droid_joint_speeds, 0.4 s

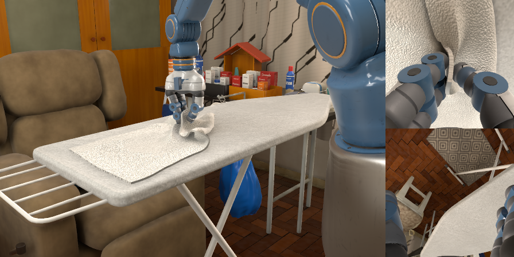R joints -23 35 6 101 -25 57 -46, 439 3 1092, 0 0 -100, 0 100 0, 115, tips 0 -72 116, 15 70 117, -15 70 117. L joints 12 47 -25 82 1 46 33, 493 421 935, -2 -2 -100, -47 -88 3, 2, tips 0 13 118, 15 -10 121, -15 -12 121. Torso joints 246. Camera -496 401 1179, 96 0 -28, 0 -100 -1

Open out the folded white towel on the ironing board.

[0.00, 0.00, 0.00, 0.00, 0.00, 0.00, 0.00, 0.00, 0.000, 0.000, 0.000, 0.000, 0.000, 0.000, 0.000, 0.000, 0.000, -0.02, -0.01, -0.01, 0.01, 0.00, 0.01, 0.02, 1.00, 0.000, -0.019, -0.009, 0.000, 0.007, -0.005, 0.000, 0.012, -0.007, 0.000]
